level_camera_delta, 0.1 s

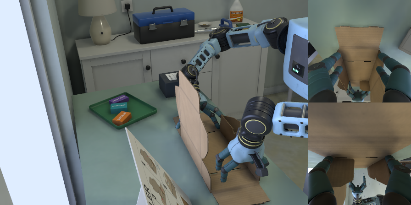R 139 635 1002, 18 64 -75, 97 0 23, 112, tips 18 -68 129, 19 65 130, -19 85 119, -19 -94 113. L 195 577 691, -7 94 33, -98 1 -21, 84, tips 19 50 131, 19 -50 131, -19 -50 131, -19 50 131. Base. Camera 661, -3 46 89, 100 6 0

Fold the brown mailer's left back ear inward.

R500505499500500500500t501500500i500499501m500495503r500504504 L463521495500500501499t500499500i500501500m500500500r500501500 B500500500
